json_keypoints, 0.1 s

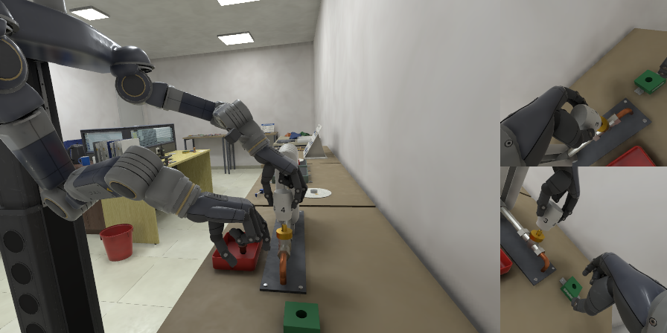R 490 -134 136, 31 5 -95, 89 32 31, 32, tips 15 14 124, 15 79 125, 6 44 74, -10 40 66, -21 39 59. L 541 51 168, 0 0 -100, -99 11 0, 39, tips 15 -19 124, 24 -74 126, 5 -73 125, -10 -43 56, -22 -42 51. Base. Camera 588 -560 375, -19 96 -19, 98 19 -6
{"right": {"points": [452.8, -140.6, 250.1, 467.0, -142.9, 128.1, 513.8, -126.0, 144.5], "thumb": [14.8, 13.8, 124.4], "index": [14.6, 79.1, 125.2], "middle": [6.2, 43.6, 74.2], "ring": [-9.9, 40.2, 66.2], "little": [-21.2, 39.3, 59.2]}, "left": {"points": [540.7, 51.5, 288.2, 511.3, 54.7, 168.1, 570.4, 48.3, 168.2], "thumb": [15.0, -19.4, 124.2], "index": [23.6, -74.1, 125.5], "middle": [5.5, -73.4, 125.3], "ring": [-10.2, -42.8, 55.6], "little": [-21.9, -41.6, 51.0]}, "base": [0.0, 0.0, 0.000]}

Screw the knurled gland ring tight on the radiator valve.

{"right": {"points": [452.8, -140.6, 250.0, 467.0, -142.9, 128.0, 513.8, -126.0, 144.3], "thumb": [14.9, 13.6, 124.4], "index": [14.6, 78.9, 125.2], "middle": [6.2, 43.6, 74.3], "ring": [-9.9, 40.3, 65.5], "little": [-20.9, 39.4, 59.3]}, "left": {"points": [541.0, 51.4, 285.5, 519.0, 53.8, 165.5, 563.3, 49.0, 165.5], "thumb": [18.7, -61.3, 108.2], "index": [21.0, -51.0, 119.4], "middle": [5.5, -53.5, 118.3], "ring": [-10.7, -42.4, 55.8], "little": [-21.2, -40.7, 51.7]}, "base": [0.0, -0.1, 0.000]}
